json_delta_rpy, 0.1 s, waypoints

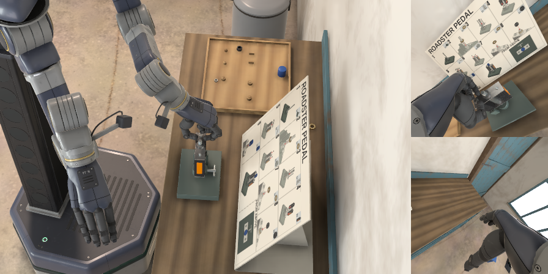R 341 -500 312, 0 0 -100, 57 -82 0, 96, tips 15 -12 123, 21 106 124, 4 106 125, -13 107 122, -28 104 102. L 453 -127 135, 0 0 -100, -98 -19 0, 5, tips 17 -32 106, 18 -60 107, 6 -44 74, -10 -40 66, -21 -39 59. Base. Camera 716 -1166 1524, -14 60 -79, 97 25 1

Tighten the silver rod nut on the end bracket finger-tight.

{"right": {"position": {"x": 0.7, "y": -0.4, "z": -0.5}}, "left": {"position": {"x": 7.2, "y": 3.0, "z": 0.0}, "rotation": {"roll": -0.5, "pitch": -0.4, "yaw": -0.4}, "grip": 0.06, "index": {"index_x": -0.9, "index_y": -1.1, "index_z": 0.9}, "middle": {"middle_x": 0.0, "middle_y": 0.0, "middle_z": 0.1}, "ring": {"ring_x": 0.0, "ring_y": 0.0, "ring_z": 0.1}, "little": {"little_x": 0.3, "little_y": -0.1, "little_z": 0.0}}, "base": {"forward": -0.3, "left": 0.1, "turn_left": 0.0}}
